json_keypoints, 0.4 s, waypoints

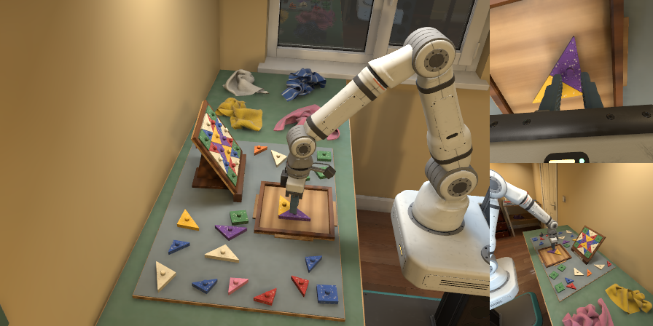R 494 85 62, 0 0 -100, 11 99 0, 25. Base. Camera 522 1093 925, 10 -81 -58, -99 -13 2
{"arm": {"points": [494.3, 85.0, 182.2, 492.0, 62.1, 62.2, 496.8, 107.3, 62.1]}, "base": [0.0, 0.0, 0.000]}

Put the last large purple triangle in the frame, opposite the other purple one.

{"arm": {"points": [555.7, 115.9, 202.8, 553.2, 92.9, 82.9, 558.1, 138.1, 82.7]}, "base": [-0.4, 0.0, 0.000]}
